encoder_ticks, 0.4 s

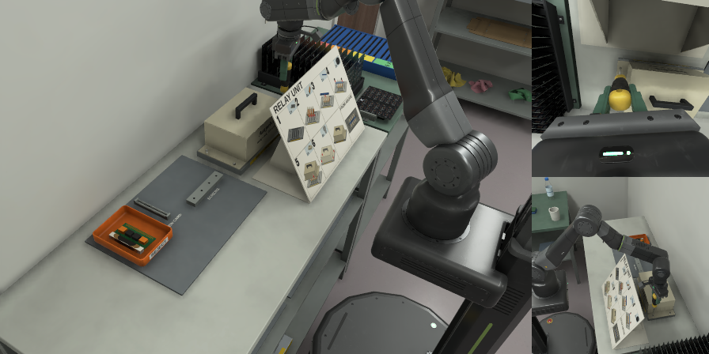R joints 19 51 60 0 69 150, 627 -261 195, 0 0 -100, -19 98 0, 31. Torso joints 527. Base. Camera 74 901 934, 34 -66 -68, -87 -50 5
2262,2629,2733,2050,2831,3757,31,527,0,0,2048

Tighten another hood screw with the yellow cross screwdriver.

2262,2626,2730,2050,2839,3777,22,527,0,0,2048
